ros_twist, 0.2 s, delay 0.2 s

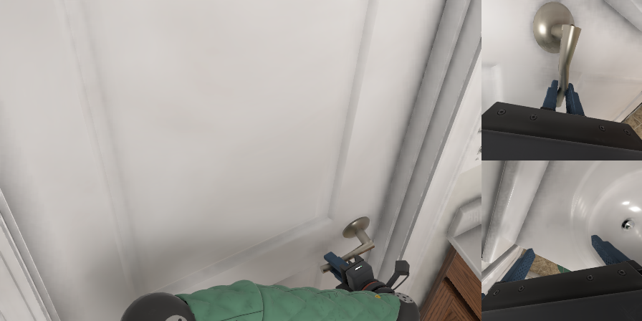R 795 15 989, 0 0 -100, 0 -100 0, 110. L 628 409 916, 59 68 -43, -25 -35 -90, 16. Camera -144 375 2328, 56 17 -81, 30 -95 1

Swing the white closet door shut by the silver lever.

right_twist: {linear: {x: -0.004, y: -0.001, z: -0.002}, angular: {x: 0.00, y: 0.00, z: 0.00}}
right_gripper: {position: 0.110}
left_twist: {linear: {x: -0.005, y: 0.002, z: 0.038}, angular: {x: 0.31, y: 0.29, z: -0.03}}
left_gripper: {position: 0.056}
